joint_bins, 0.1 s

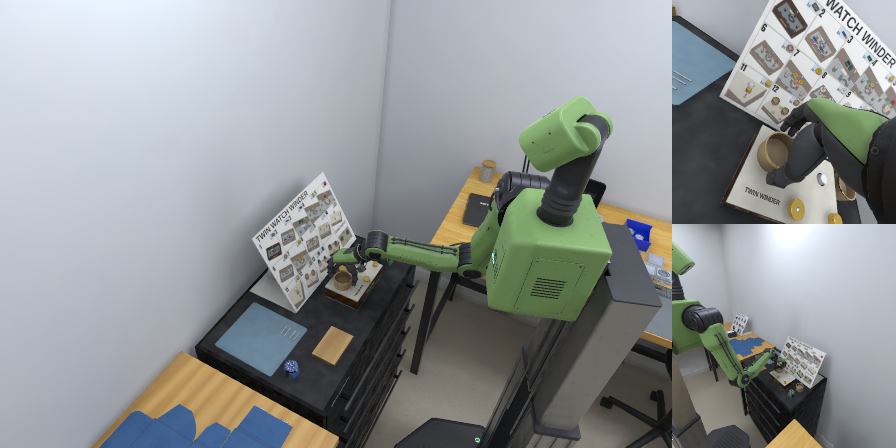R joints 3 17 96 -65 28, 503 -296 965, 0 0 -100, 91 -41 0, 68, tips 15 5 125, 24 88 125, 6 88 126, -10 40 66. Torso joints 926. Base. Camera 362 788 2147, 12 -75 -66, -99 -17 2

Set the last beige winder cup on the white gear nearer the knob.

128 129 132 124 129 180 128 128 128 128 128 128 128 128 128 128 128 128 128 128 128 128
